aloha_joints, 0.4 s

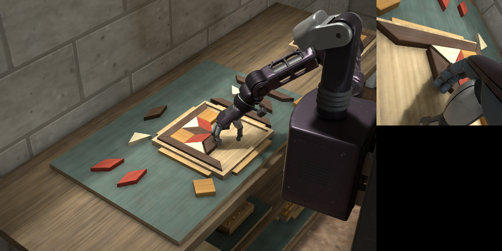R joints 95 81 -123 120 69 -34 11, 399 -276 871, -7 -4 -100, 81 57 -8, 44, tips 13 11 105, 20 68 105, 5 66 105, -8 34 56, -18 33 50. Torso joints 671. Base. Camera -150 959 1924, 39 -70 -60, -88 -48 -1
[1.663, 1.415, -2.152, 2.091, 1.212, -0.586, 0.187, 0.54, 0.013, 0.011, 0.105, 0.020, 0.068, 0.105, 0.005, 0.066, 0.105, -0.008, 0.034, 0.056, -0.018, 0.033, 0.050, 0.671, 0.000, 0.000, 0.000]

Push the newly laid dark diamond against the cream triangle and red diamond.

[1.654, 1.374, -2.144, 2.066, 1.211, -0.583, 0.211, 0.56, 0.013, 0.011, 0.105, 0.020, 0.069, 0.105, 0.005, 0.069, 0.106, -0.008, 0.034, 0.055, -0.018, 0.033, 0.050, 0.671, 0.000, 0.000, 0.000]
